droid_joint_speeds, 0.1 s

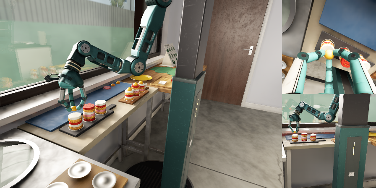R joints -60 14 102 18 -80 154, 267 388 107, 0 0 -100, -3 -100 0, 24, tips 0 -21 152, 18 10 152, -17 10 152. Torso joints 763. Base. Camera -292 851 426, 43 -83 -35, -88 -47 4

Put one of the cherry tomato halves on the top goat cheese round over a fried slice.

[-0.02, -0.04, -0.19, 0.00, 0.23, -0.05, 0.94, 0.000, 0.000, 0.000, 0.000, 0.000, 0.000, 0.000, -0.010, -0.008, 0.000, 0.000, 0.000, 0.00]
